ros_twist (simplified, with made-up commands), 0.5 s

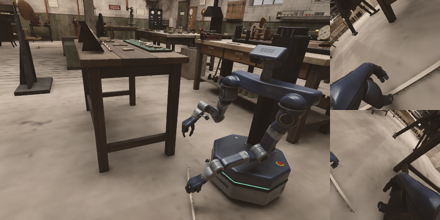R 358 -273 340, 0 0 -100, 99 -17 0, 17, tips 15 25 124, 15 69 125, 6 44 74, -10 40 66, -22 39 59. L 475 -12 103, -1 0 -100, -87 48 1, 39, tips 15 -19 125, 24 -73 126, 6 -73 126, -10 -40 66, -21 -39 59. Base. Camera 1142 681 1067, -48 -78 -40, -86 50 5

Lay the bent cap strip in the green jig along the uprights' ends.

right_twist: {linear: {x: 0.000, y: 0.000, z: 0.000}, angular: {x: 0.00, y: 0.00, z: 0.00}}
right_gripper: {position: 0.016}
right_thumb: {thumb_x: 0.000, thumb_y: 0.000, thumb_z: 0.000}
right_index: {index_x: 0.000, index_y: 0.000, index_z: 0.000}
right_middle: {middle_x: 0.000, middle_y: 0.000, middle_z: 0.000}
right_ring: {ring_x: 0.000, ring_y: 0.000, ring_z: 0.000}
right_little: {little_x: 0.000, little_y: 0.000, little_z: 0.000}
left_twist: {linear: {x: 0.002, y: -0.016, z: -0.100}, angular: {x: 0.00, y: 0.00, z: -0.04}}
left_gripper: {position: 0.030}
left_thumb: {thumb_x: -0.002, thumb_y: -0.008, thumb_z: -0.001}
left_index: {index_x: 0.000, index_y: 0.003, index_z: -0.002}
left_middle: {middle_x: 0.000, middle_y: 0.003, middle_z: 0.001}
left_ring: {ring_x: 0.000, ring_y: 0.000, ring_z: 0.000}
left_little: {little_x: 0.000, little_y: 0.000, little_z: 0.000}
cmd_vel: {linear: {x: 0.000, y: 0.000}, angular: {z: 0.000}}
